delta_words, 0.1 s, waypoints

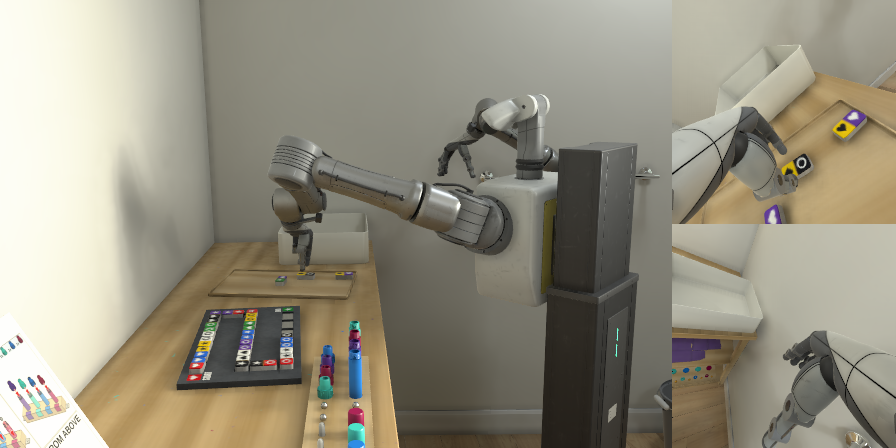R 402 288 2189, 0 100 0, -72 0 70, 104, tips 9 -10 133, 25 112 135, 7 113 135, -11 113 131. L -103 499 1834, 0 100 0, -18 0 -98, 19, tips 15 -26 134, 16 -76 135, 7 -47 80, -11 -43 71. Base. Camera 1349, 0 20 98, 100 2 0

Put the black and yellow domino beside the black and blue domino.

R right 0 tipaway 0 L down 15 cw 1 close 1t500500500i500500500m499499500r500500500 B500500500
